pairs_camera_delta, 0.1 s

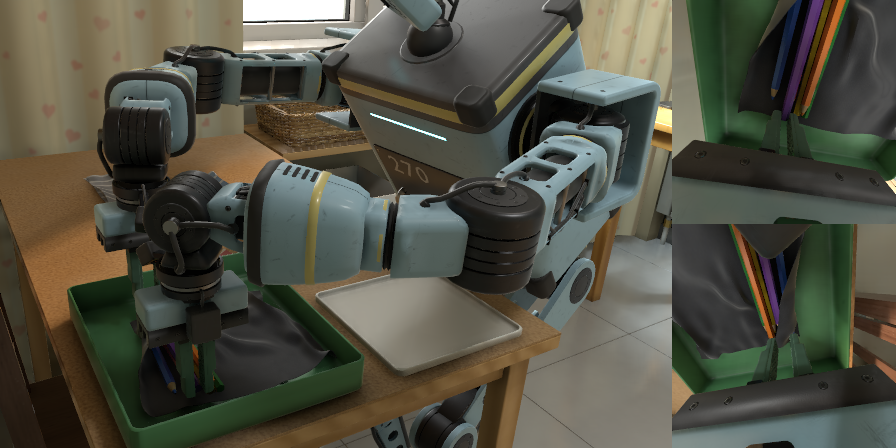R -248 85 887, -5 92 39, -85 17 -49, 18. L -158 179 760, -3 92 38, 86 -17 47, 10. Base. Camera 506, 5 -92 -40

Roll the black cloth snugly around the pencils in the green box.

L: position x=+4 y=-1 z=+2 rotation rx=-0.3 ry=-0.4 rz=-0.4 grip=-1 | base forward=+0 left=+0 turn_left=+0.0
